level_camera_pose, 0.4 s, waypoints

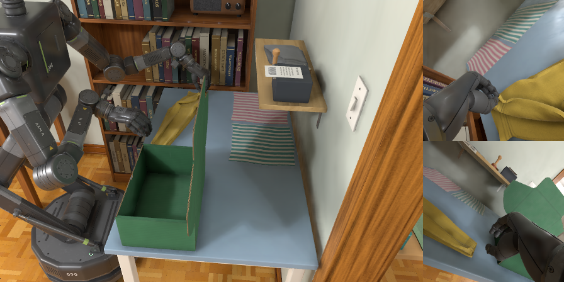R -240 762 1012, 49 87 -8, 86 -50 -13, 25, tips 15 27 124, 21 67 125, 4 67 125, -12 68 122, -28 69 109. L -36 817 1413, 5 100 -1, -96 5 28, 0, tips 15 -44 122, 20 -55 125, 4 -52 124, -13 -50 122, -28 -51 109. Base. Camera 1623, 1 62 78, 100 -1 0
R440691503549587492586450487025t500500500i500500500m500500500r500500500l500500500 L491704603505600499404505528000t500500500i500500500m500500500r500500500l500500500 B500500500

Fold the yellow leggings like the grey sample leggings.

Ri500499500r500499500 L489703606512599498403512522000t502493497i500507497m500500499r500499500
